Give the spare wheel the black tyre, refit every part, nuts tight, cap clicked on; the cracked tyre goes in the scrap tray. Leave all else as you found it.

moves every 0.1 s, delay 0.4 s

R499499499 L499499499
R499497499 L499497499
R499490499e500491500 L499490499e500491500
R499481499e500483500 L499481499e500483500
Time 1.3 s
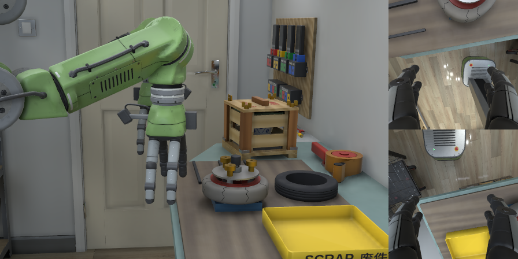C513 R491576459500600500511500599126t518426647i518574647m482574647r482426647e426530421 L478576535500600500489500401126t518574647i518426647m482426647r482574647e413540504

R499474499e501477500 L499474499e501478501
R498475499e501477500 L498474499e501478501
R498476499e500477500 L498476499e501478500
R499478499e500478500 L499477499e500478500
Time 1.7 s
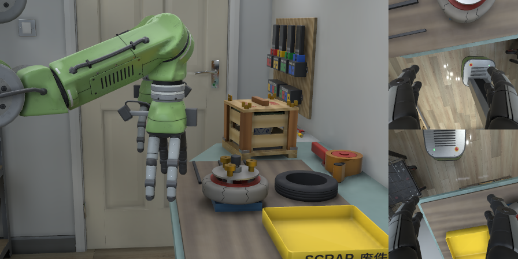C513 R491573459500600500511500599126t518426647i518574647m482574647r482426647e426529421 L478573535500600500489500401126t518574647i518426647m482426647r482574647e413539504

R499481499e500479500 L499480499e500478500
R499488499e500485500 L499487499e499485500
hold
hold
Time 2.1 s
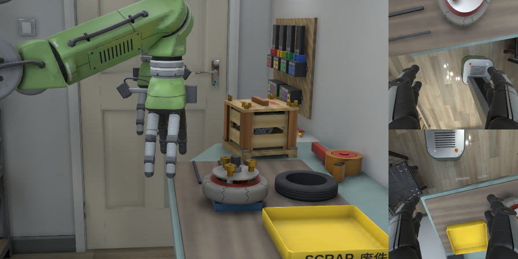C513 R490563459500600500511500599126t518426647i518574647m482574647r482426647e426519421 L478563535500600500489500401126t518574647i518426647m482426647r482574647e413529504

hold
hold
hold
R496500487 L509500493500512500500
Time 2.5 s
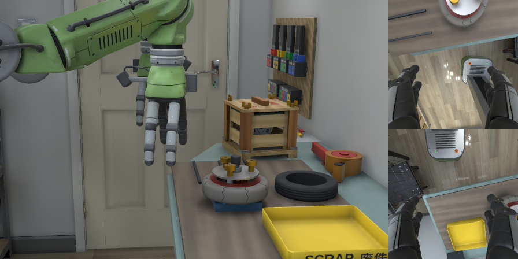C513 R490559459500600500511500599126t518426647i518574647m482574647r482426647e426513421 L478559535500600500489500401126t518574647i518426647m482426647r482574647e413523504

R494503474 L522502486500526500500
R492506459 L534503478500540500500
R490508450 L541504473500549499500
R488509445 L541504469500554499500e530502500
R488509445 L536504467500555499500e526497496
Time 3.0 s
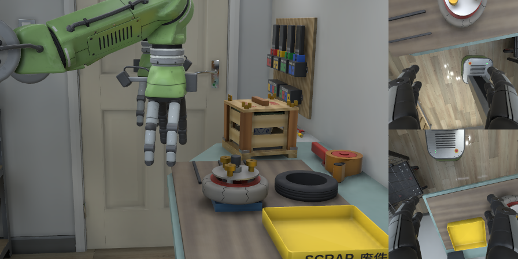C513 R490559457500600500511500599126t518426647i518574647m482574647r482426647e425513420 L479559535500600500483500401126t518574647i518426647m482426647r482574647e414523504

R488508445 L529504466500555499500
R488508445 L521505464500555499500
R488509446e488531486 L512505462500555499500e505494489
R489508448e490528489 L505504459499555499500e497490488
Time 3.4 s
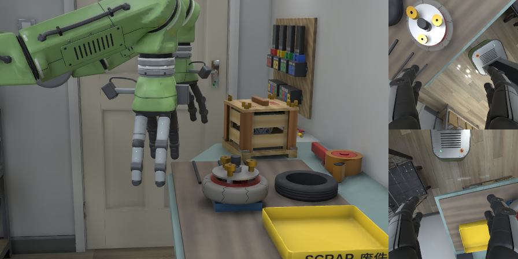C513 R487562439500600500511500599126t518426647i518574647m482574647r482426647e416516410 L495561524499600500427499432126t518574647i518426647m482426647r482574647e426525505

R491507459 L497505457499555499500e492497487
R493504471 L492504455500555499500e491504487
R496503485 L490505455500555500500e492505488
R498500495e501499499 L492505456500555500500e497505488
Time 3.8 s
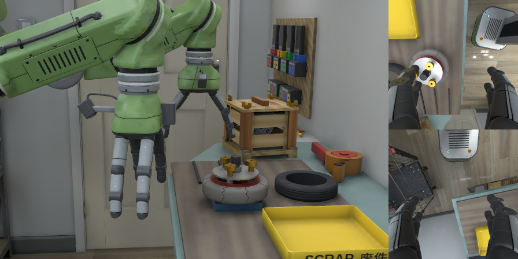C513 R482565416500600500511500599126t518426647i518574647m482574647r482426647e408523403 L505563510499600501400499504126t518574647i518426647m482426647r482574647e432524501

L495506456499554501500e500503488
L497505458499551501500
L499503466499541500500
L500502476500530500500
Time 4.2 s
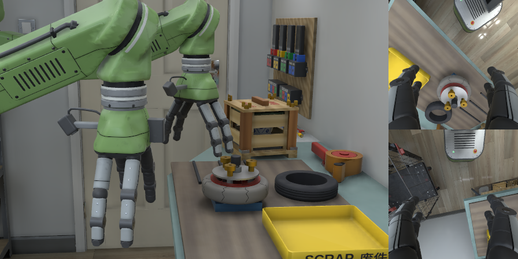C513 R479568403500600500511500599126t518426647i518574647m482574647r482426647e405527400 L503565491500600501433500574126t518574647i518426647m482426647r482574647e429524496

L499501488500516500500
L499500496
hold
hold
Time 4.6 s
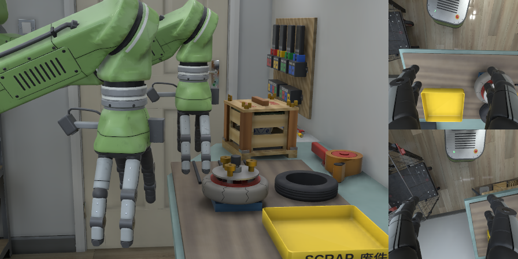C513 R479568403500600500511500599126t518426647i518574647m482574647r482426647e405526400 L502568474500600500497500600126t518574647i518426647m482426647r482574647e430526491

hold
hold
L498499500
hold
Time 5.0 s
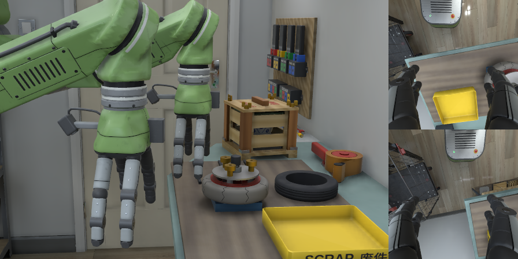C513 R479568403500600500511500599126t518426647i518574647m482574647r482426647e405526400 L502568471500600501512500599126t518574647i518426647m482426647r482574647e430527490

L498499501
L499499501
hold
hold
